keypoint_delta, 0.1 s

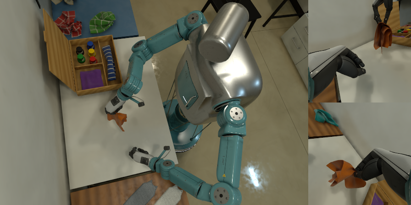R -69 1066 356, 0 100 0, -87 0 -50, 0, tips 12 36 125, 18 50 125, 5 51 125. L 55 1163 187, -16 85 50, 98 17 2, 5, tips 15 -37 124, 21 -56 126, 4 -57 125. Base. Camera 1275, 11 92 36, 99 -12 0

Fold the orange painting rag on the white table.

R500498498500499498498499502t505522492i502488495m500494497 L500500500505501500496499500t500500500i500500500m500500500 B500500500
